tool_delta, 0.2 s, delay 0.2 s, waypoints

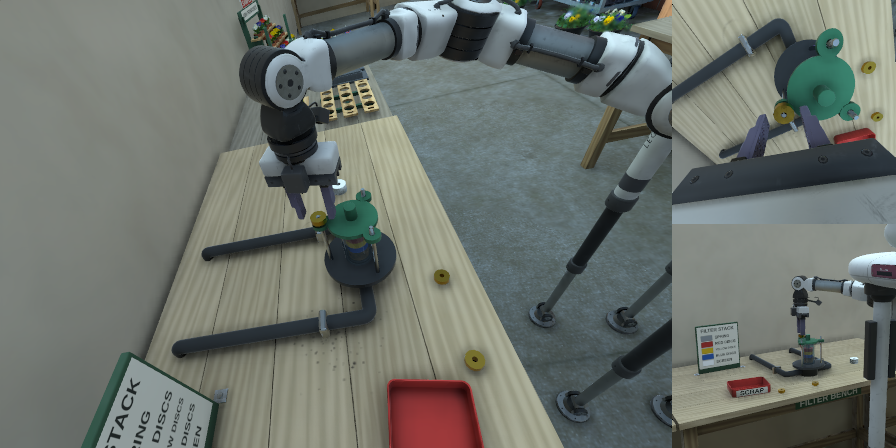R -100 342 382, 0 100 0, 98 0 -18, 44. Base. Camera 534, -13 70 70, 98 19 0

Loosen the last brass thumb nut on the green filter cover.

R500500515501500500460 B500500500
